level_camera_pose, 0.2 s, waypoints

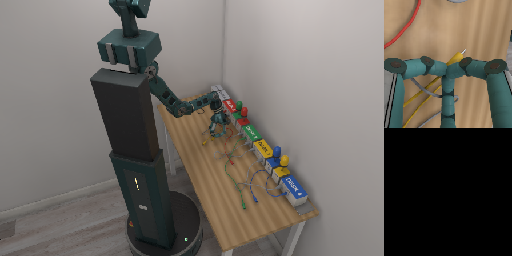R 87 1231 1285, -26 84 -48, -96 -25 8, 0, tips 0 -10 137, 4 2 134, -9 5 137. Base. Camera 1287, -3 67 74, 100 4 0
R522808571474584452404475508000t500500500i500500500m500500500 B500500500

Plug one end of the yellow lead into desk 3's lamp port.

R521807567465587464409477533006t500517486i483490483m521488479
